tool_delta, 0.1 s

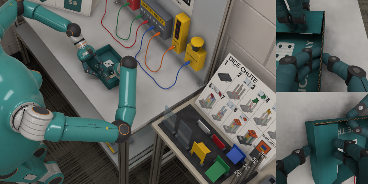R -70 1485 1141, -27 90 36, -53 -44 73, 38, tips 0 -28 145, 12 27 147, -12 27 146. L -159 1498 1180, 48 69 -54, -79 7 -61, 0, tips 0 6 145, 12 -6 146, -12 -6 146. Base. Camera 1527, 2 81 58, 100 -3 0

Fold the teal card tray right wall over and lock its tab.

R500498508517500500491t500505498i500497499m500496499 L495501503499499499500t500477486i500520489m500518490 B500500500
